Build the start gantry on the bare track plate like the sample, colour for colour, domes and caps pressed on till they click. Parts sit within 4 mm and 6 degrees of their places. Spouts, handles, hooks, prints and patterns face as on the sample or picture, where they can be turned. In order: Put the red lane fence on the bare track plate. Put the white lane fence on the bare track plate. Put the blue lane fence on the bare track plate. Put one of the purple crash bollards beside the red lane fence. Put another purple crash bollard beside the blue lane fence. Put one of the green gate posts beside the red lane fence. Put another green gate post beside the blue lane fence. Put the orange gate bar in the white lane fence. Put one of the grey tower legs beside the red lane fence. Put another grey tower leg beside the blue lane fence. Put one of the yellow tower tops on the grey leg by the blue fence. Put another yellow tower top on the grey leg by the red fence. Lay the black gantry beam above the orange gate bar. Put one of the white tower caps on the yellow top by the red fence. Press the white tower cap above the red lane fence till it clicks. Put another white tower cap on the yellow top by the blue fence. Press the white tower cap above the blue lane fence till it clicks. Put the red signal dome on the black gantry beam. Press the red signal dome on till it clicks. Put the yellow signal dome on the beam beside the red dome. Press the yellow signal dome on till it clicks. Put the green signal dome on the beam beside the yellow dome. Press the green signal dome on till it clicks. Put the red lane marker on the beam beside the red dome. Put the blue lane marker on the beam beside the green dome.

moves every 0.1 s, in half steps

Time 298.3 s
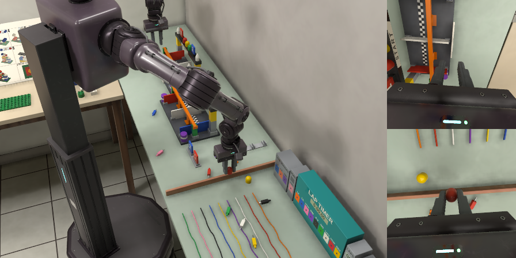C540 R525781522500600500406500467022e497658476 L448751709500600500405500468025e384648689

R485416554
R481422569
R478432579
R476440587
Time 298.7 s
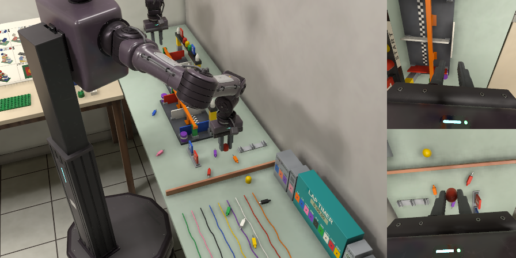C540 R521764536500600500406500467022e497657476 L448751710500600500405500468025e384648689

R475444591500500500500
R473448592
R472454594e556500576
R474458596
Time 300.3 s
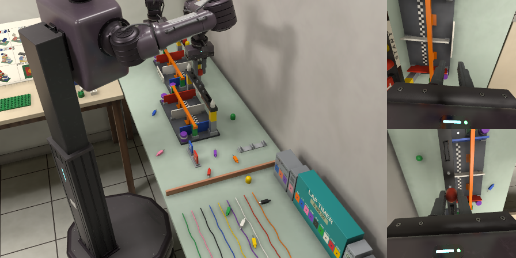C540 R499739624500600500406500467022e515642557 L448751710500600500405500468025e384648689

R482512559
R486518544
R494522523
R500522506
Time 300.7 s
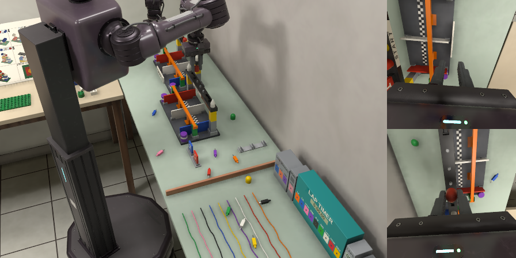C540 R496742635500600500406500467022e510646567 L448751710500600500405500468025e384648689

R501514498
hold
hold
hold
hold
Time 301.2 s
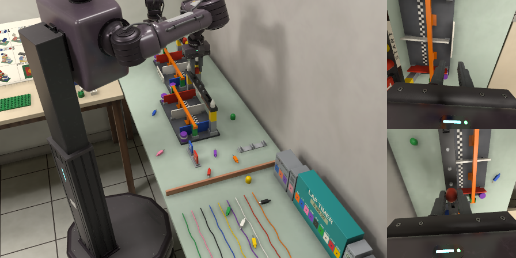C540 R496744635500600500406500467022e510647568 L448751710500600500405500468025e384648689

hold
R501498496
R502498494
hold
hold
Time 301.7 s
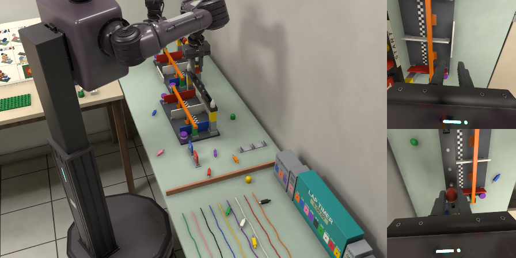C540 R496744635500600500406500467022e510647567 L448751710500600500405500468025e384648689

hold
R499528498
R501552496
R501546496
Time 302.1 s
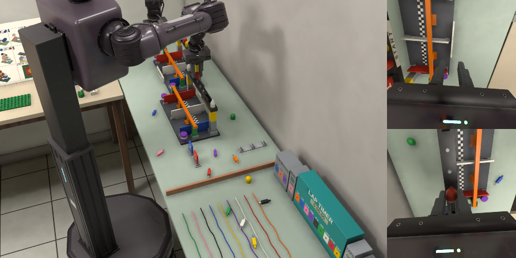C540 R497752635500600500406500467022e510650568 L448751710500600500405500468025e384648689

R501528498
R499516496
R497512495
R499512496
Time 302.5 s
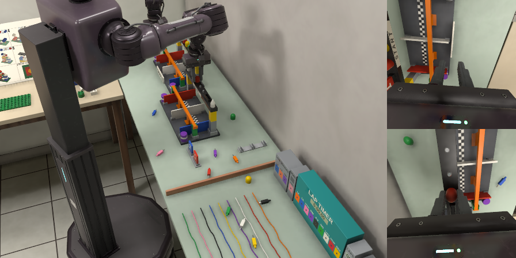C540 R496756635500600500406500467022e510653569 L448751710500600500405500468025e384648689

R499514498
R499514496
R500510494e496504505
R500512494e498504508
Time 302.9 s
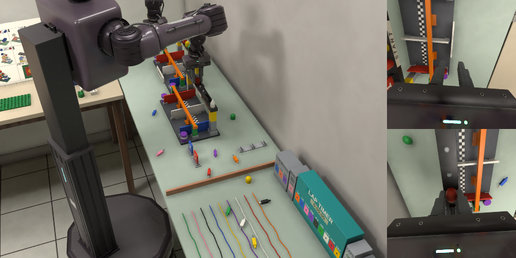C540 R496757635500600501406500467022e510654569 L447751710500600500405500468025e384648689

Re498506508
hold
hold
R499506496500500500510
R499500496500500500509
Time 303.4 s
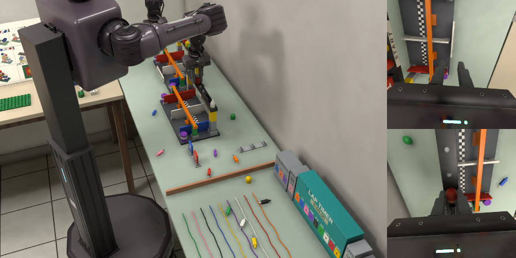C540 R496757635500600500406500467022e510654570 L448751710500600500405500468025e384648689

hold
R499498496
hold
R499492496
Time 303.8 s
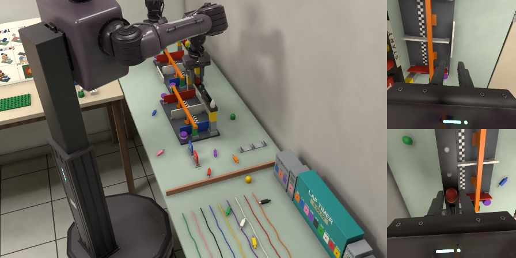C540 R496757635500600500406500467031e510654569 L448751710500600500405500468025e384648689

R499484496
R501474498
R501470498
R501472498
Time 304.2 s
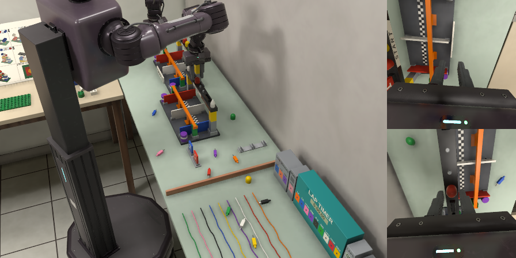C540 R496752635500600500406500467031e510651568 L448751710500600500405500468025e384648689

R499482498
R499492496
hold
hold
R499502498500500500469
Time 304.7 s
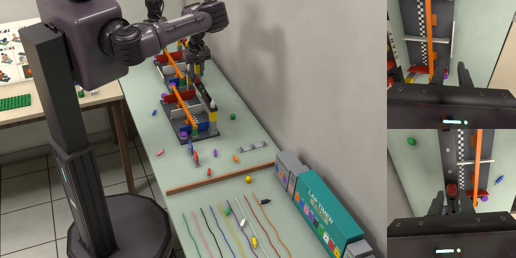C540 R497750635500600500406500467031e510650568 L448751710500600500405500468025e384648689

hold
R499502496
hold
R501502496
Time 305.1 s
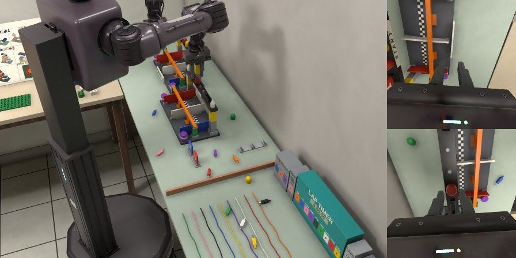C540 R496751635500600500406500467023e510650568 L448751710500600500405500468025e384648689

R501504498
R499508496
R500512494
R498518493
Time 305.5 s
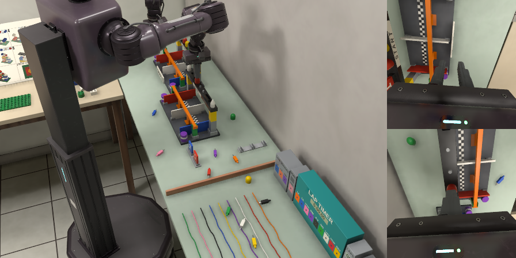C540 R497751635500600501406500467000e510651568 L447751710500600500405500468025e384648689

R498522491
R500526492
R500530492
R500534492
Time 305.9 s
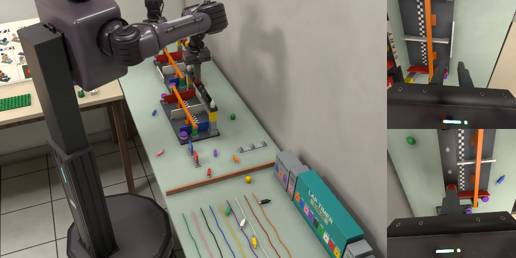C540 R496752635500600501406501467000e510651568 L447751710500600500405500468025e384648689

R498534491
R499536489
hold
hold
R498526491
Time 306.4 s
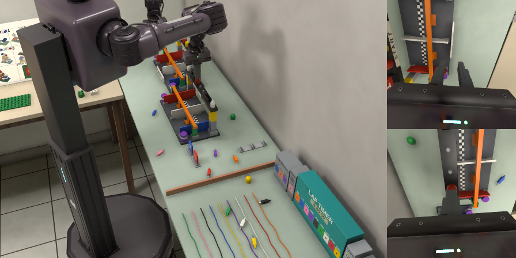C540 R497752635500600501406501467000e510652568 L447751710500600500405500468025e385648689

R498518491
R498506493
R498498493
R497496495
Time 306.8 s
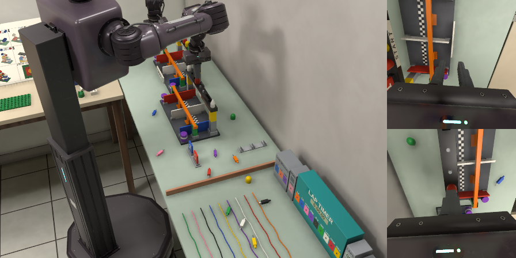C540 R497751635500600500406500467000e510651568 L448752710500600500405500468025e384648689

R497496495
hold
hold
R501494498500500500540e496490505
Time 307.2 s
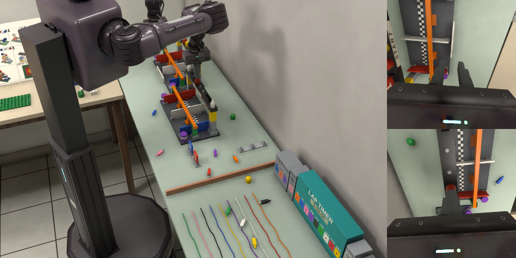C540 R496751635500600500406500467000e510651568 L448751710500600500405500468025e384648689

R501488498500500500540
R499476496500500500540
R502468492500500500540
R509464474
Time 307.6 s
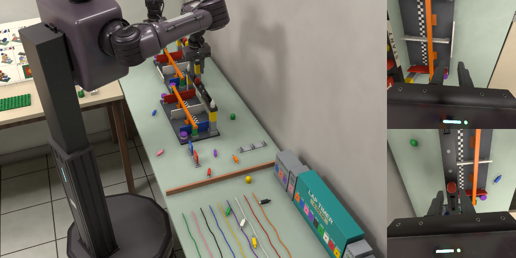C540 R497745634500600500406500467039e511648567 L448751710500600500405500468025e384648689

R518468451
R528476429
R535486412
R539494403e526492412
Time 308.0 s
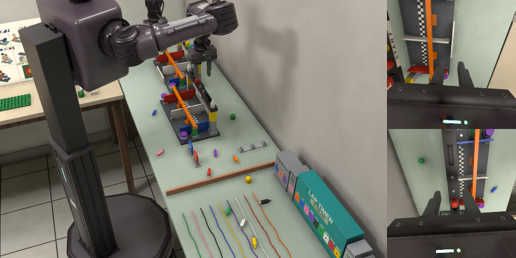C540 R504741617500600500406500467043e516644552 L448751710500600500405500468025e384648689

R538500400e518490414
R538506400
R538510400
R540514401
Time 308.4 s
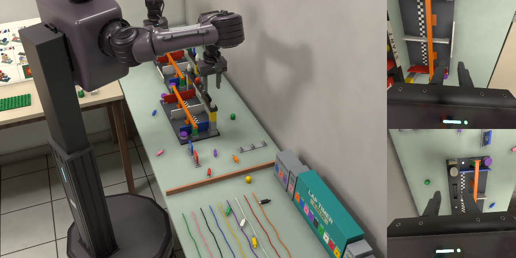C540 R513743596500600501406500467043e520644530 L448751710500600500405500468025e384648689

R540518401
R538520400
R537522402e483510419
R539526405
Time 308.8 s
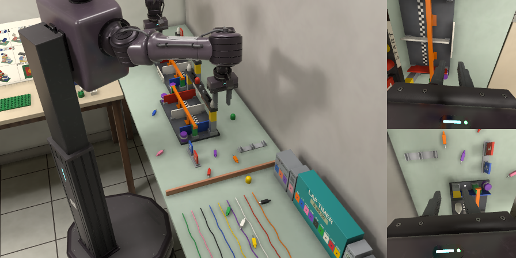C540 R522748574500600500406500467043e517647509 L448751710500600500405500468025e384648689

R536528406
R537530404e469534425
R536532406
R536536408
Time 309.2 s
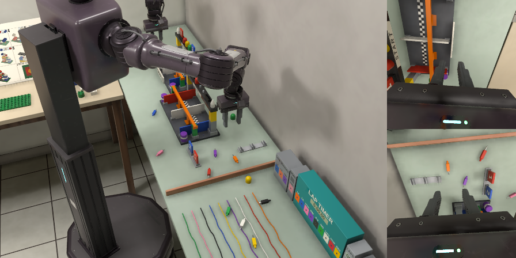C540 R530755553500600500406500467043e509653491 L448751710500600500405500468025e384648689

R535540410
R535546412
R533550416
R530554421
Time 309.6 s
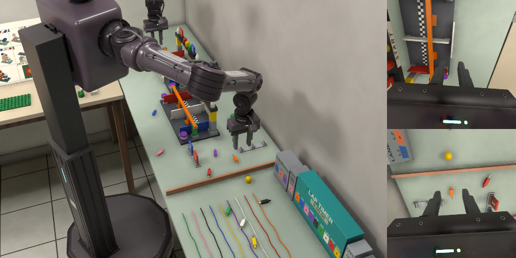C540 R538766533500600500406500467043e503657482 L448751710500600500405500468025e384648689

R528558427
R522558442
R514558456
R507554473e515516521 Le508502500
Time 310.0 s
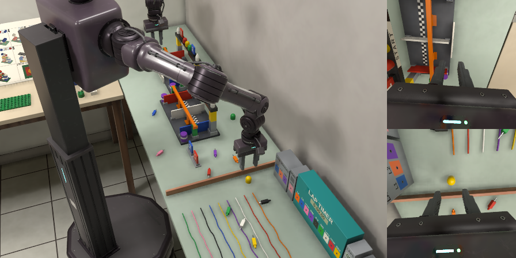C540 R543780521500600500406500467043e503658483 L448751709500600500405500468025e384648689

R504548485
R500538494
R500524500
R496510501
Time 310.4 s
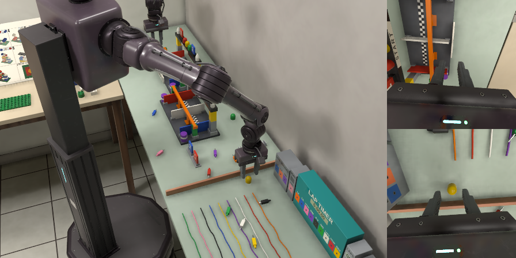C540 R544787520500600500406500467043e506662487 L448751710500600500405500468025e384648689

hold
hold
R498498499
R498500499
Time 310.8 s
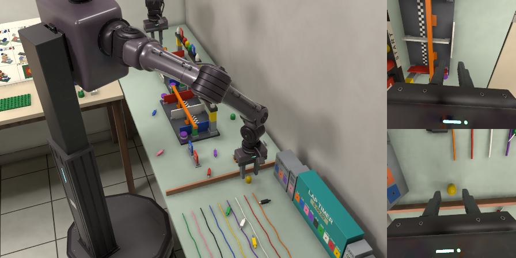C540 R544787520500600500406500467043e506662487 L448751710500600500405500468025e384648689

R498510501
R498518501
R498524501
R498526501
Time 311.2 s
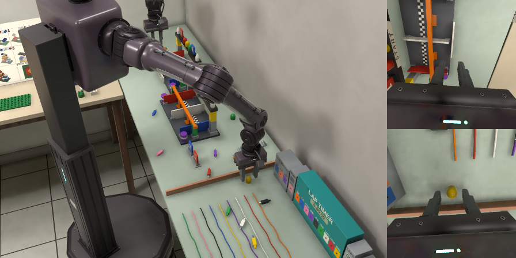C540 R544792520500600500406500467043e508663489 L448751710500600500405500468025e384648689

R498522499e506518514
R498516499
hold
R498500501
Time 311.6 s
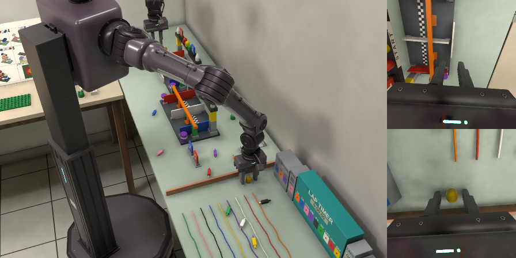C540 R544796520500600500406500467043e508666491 L448751709500600500405500468025e384648689

hold
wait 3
R498496501
R497496503
hold
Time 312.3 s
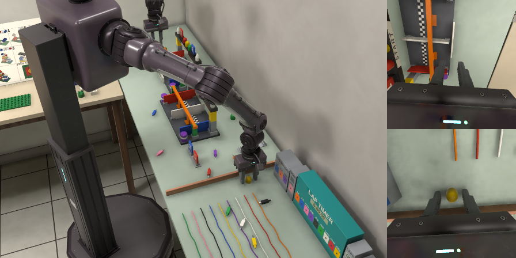C540 R544795521500600500406500467043e508666491 L448751710500600500405500468025e384648689

hold
hold
R498498499500500500468
hold
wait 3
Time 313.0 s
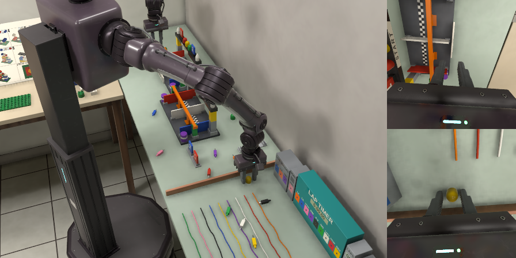C540 R544795521500600500406500467028e508666491 L448751710500600500405500468025e384648689

hold
hold
hold
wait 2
R496484499
